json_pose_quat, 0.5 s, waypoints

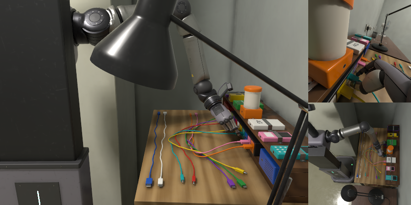R 18 -631 47, -6 -58 -81, -100 7 2, 8, tips 13 26 104, 13 55 106, 5 37 52, -9 36 47. Base. Camera -808 -349 392, 96 1 -28, 0 -100 -1
{"arm": {"position": [0.018, -0.631, 0.047], "rotation": [0.229, 0.651, -0.695, 0.201], "gripper": 0.008, "thumb": [0.013, 0.026, 0.104], "index": [0.013, 0.055, 0.106], "middle": [0.005, 0.037, 0.052], "ring": [-0.009, 0.036, 0.047]}, "base": [0.000, 0.000, 0.000]}

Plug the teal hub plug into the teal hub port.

{"arm": {"position": [0.018, -0.632, 0.047], "rotation": [0.226, 0.653, -0.695, 0.200], "gripper": 0.012, "thumb": [0.012, 0.022, 0.104], "index": [0.013, 0.056, 0.106], "middle": [0.005, 0.037, 0.061], "ring": [-0.009, 0.034, 0.054]}}
